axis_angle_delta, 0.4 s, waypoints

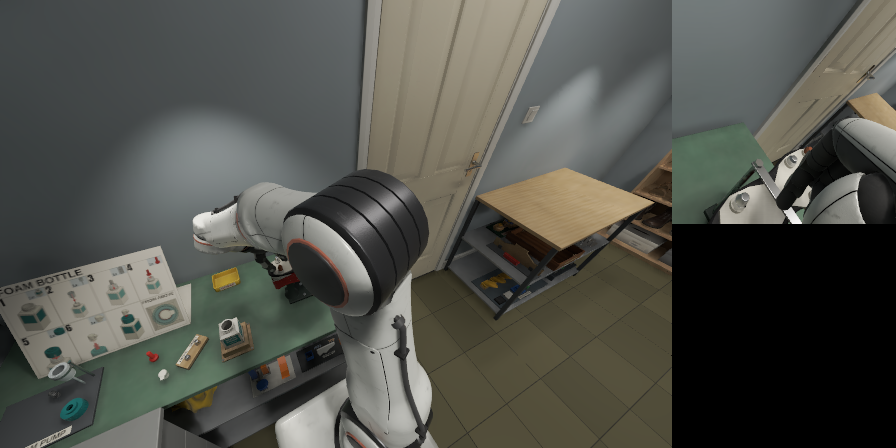R 556 40 241, 3 -6 -100, 41 -91 6, 21, tips 21 36 176, 22 97 178, 9 61 101, -14 57 92, -30 54 81. Base. Camera 16 117 835, 67 -36 -65, -47 -88 0

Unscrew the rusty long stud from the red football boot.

position: 0.1 0.2 -0.5; rotation: 0.00 0.00 -1.00 40.5; gripper: 1.6; thumb: 0.0 0.4 0.1; index: -0.1 -0.5 0.0; middle: 0.0 0.1 0.5; ring: 0.0 0.0 0.1; little: 0.0 0.2 0.4
base: 0.0 0.0 0.0
